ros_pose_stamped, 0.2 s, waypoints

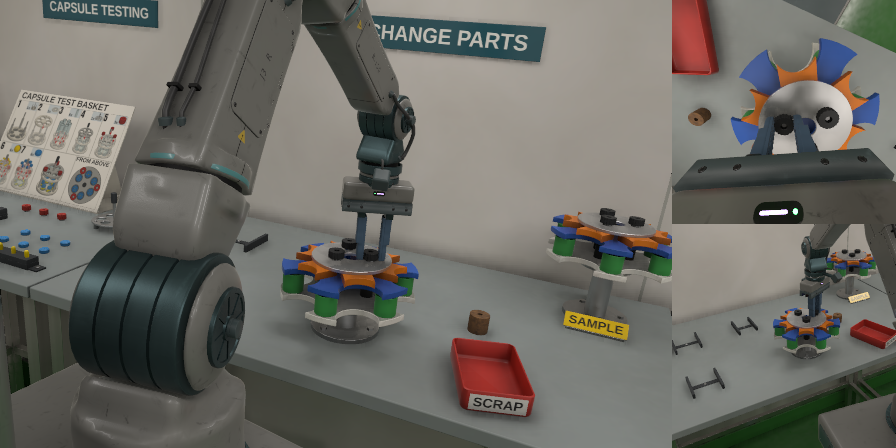R 566 60 149, 0 0 -100, -55 84 0, 25. Base. Camera -242 -330 476, 83 47 -30, 52 -85 8
pose: {position: {x: 0.5657, y: 0.0596, z: 0.1491}, orientation: {x: -0.284, y: 0.959, z: 0.001, w: 0.002}}
gripper: {position: 0.0251}
base: {forward: 0.0000, left: 0.0000, turn_left: 0.000}

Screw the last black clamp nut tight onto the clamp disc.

pose: {position: {x: 0.5658, y: 0.0596, z: 0.1490}, orientation: {x: -0.284, y: 0.959, z: 0.001, w: 0.002}}
gripper: {position: 0.0421}
